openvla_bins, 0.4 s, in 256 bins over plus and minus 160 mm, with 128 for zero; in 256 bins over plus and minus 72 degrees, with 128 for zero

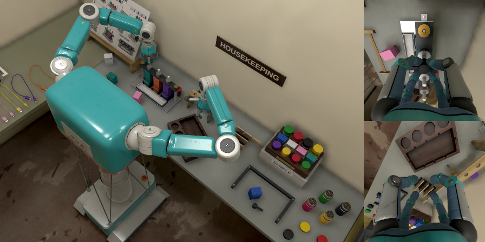R 106 -34 1566, -3 56 83, 73 -55 40, 35, tips 0 -24 123, 24 0 123, 0 24 123, -24 0 123. L -180 -334 1848, -4 56 83, -6 -83 55, 15, tips 0 14 123, 14 0 123, 0 -15 123, -14 0 122. Base. Camera 1545, 4 -56 -83

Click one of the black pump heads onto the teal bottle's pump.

128 128 128 128 128 128 72 128 128 128 128 128 128 128 128 128 128 128 128 127 133 134 128 128 128 1 129 125 125 124 128 123 128 131 123 132 128 123 128 128 128
